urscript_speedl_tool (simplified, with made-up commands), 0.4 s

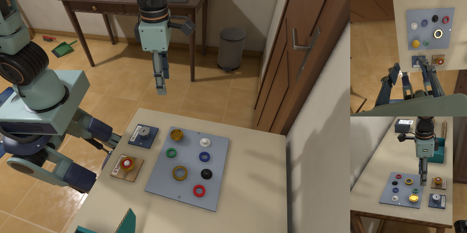R -61 390 492, -1 100 0, -10 0 -100, 62. Camera 600, -5 74 67, 100 7 0

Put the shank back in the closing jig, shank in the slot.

speedl(in_tool([0.053, 0.085, 0.198, 0.00, 0.00, 0.00]), a=5)
rq_move(141)
